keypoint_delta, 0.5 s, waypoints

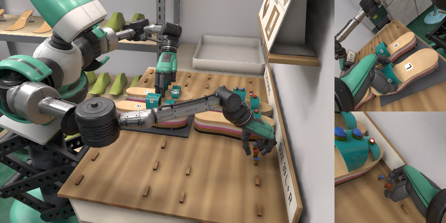R 268 542 689, 6 100 0, 99 -6 14, 28, tips 15 25 125, 24 68 125, 6 68 125, -10 40 66, -21 39 59. L -17 487 991, 0 100 0, 19 0 98, 57, tips 15 -9 124, 24 -81 125, 6 -81 124, -10 -43 56, -22 -42 51. Base. Camera 581, 0 51 86, 100 0 0

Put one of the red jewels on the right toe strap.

R503501500520500503480502497t500511500i500489500m500490500r500500500l500500500 L503499500498499509495499495t500504500i500496500m500496500r500500500l500500500 B500500500
